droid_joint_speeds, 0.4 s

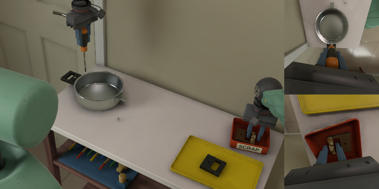R joints 99 50 -109 91 -85 78 -151, 854 -345 29, 0 0 -100, -19 98 0, 27. L joints -43 131 46 105 116 -78 121, 749 334 249, 0 1 -100, -98 19 0, 28. Torso joints 545. Base. Camera -202 -455 972, 68 38 -62, 51 -86 4

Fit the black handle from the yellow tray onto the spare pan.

[0.18, 0.14, -0.01, 0.34, 0.04, 0.11, 0.31, 0.76, 0.00, 0.00, 0.00, 0.00, 0.00, 0.00, 0.00, 1.00, -0.002, 0.000, 0.000, 0.000]
